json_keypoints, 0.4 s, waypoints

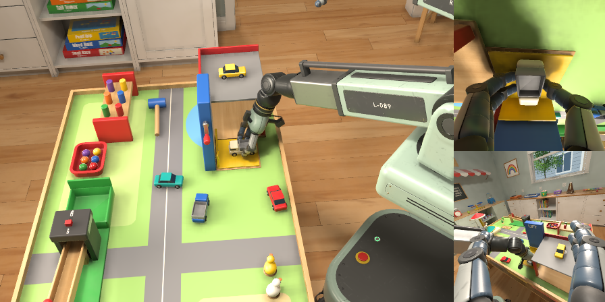R 602 -62 1045, 22 97 -13, 96 -24 -13, 126, tips 0 -75 146, 12 74 147, -12 74 147. L 606 187 652, 24 27 -93, -71 70 2, 36, tips 0 27 146, 12 -26 146, -12 -26 147. Camera -73 957 1681, 49 -50 -71, -74 -67 -4
{"right": {"points": [576.2, -178.3, 1060.3, 532.2, -45.0, 1054.9, 672.8, -79.4, 1035.5], "thumb": [0.0, -74.9, 145.6], "index": [11.5, 73.6, 146.7], "middle": [-11.5, 73.6, 146.8]}, "left": {"points": [576.5, 154.2, 763.4, 585.7, 206.9, 652.4, 625.5, 167.5, 651.1], "thumb": [0.0, 27.0, 145.8], "index": [11.5, -26.4, 146.3], "middle": [-11.5, -26.0, 146.6]}}

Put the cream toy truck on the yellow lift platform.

{"right": {"points": [576.0, -178.1, 1060.4, 532.0, -44.8, 1055.0, 672.6, -79.2, 1035.6]}, "left": {"points": [590.1, 167.9, 763.7, 604.7, 215.4, 652.5, 634.0, 186.4, 651.6], "thumb": [0.0, 22.9, 144.8], "index": [11.5, -23.5, 145.2], "middle": [-11.5, -22.0, 145.6]}}
